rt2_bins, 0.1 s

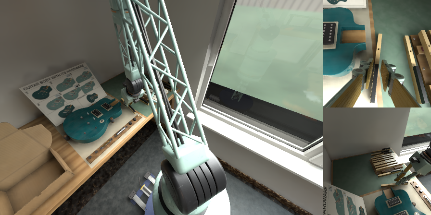R 651 -268 902, 53 -12 -84, -22 -97 0, 22. Base. Camera 28 145 1577, 42 -56 -72, -80 -60 0

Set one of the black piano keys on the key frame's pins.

0 128 128 128 128 128 128 255 128 128 128
